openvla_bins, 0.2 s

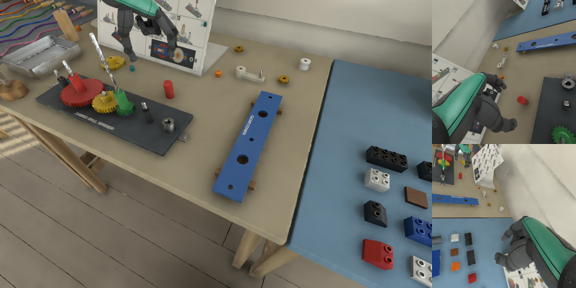R 456 -123 159, -9 64 76, -43 -72 55, 16, tips 15 25 124, 15 69 126, 7 44 74, -10 41 66, -21 39 59. L -145 -207 461, 1 63 78, -94 26 -20, 68, tips 15 -5 124, 23 -89 125, 6 -88 125, -10 -40 66, -21 -39 60. Base. Head 0 34. Camera 355, 0 -61 -79

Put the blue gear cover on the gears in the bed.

128 128 128 128 128 128 41 128 128 128 128 128 128 128 128 128 128 128 128 128 128 128 161 139 129 127 143 148 182 128 128 128 128 128 128 128 128 128 128 128 128 128 128 128 128 128 128 128 128
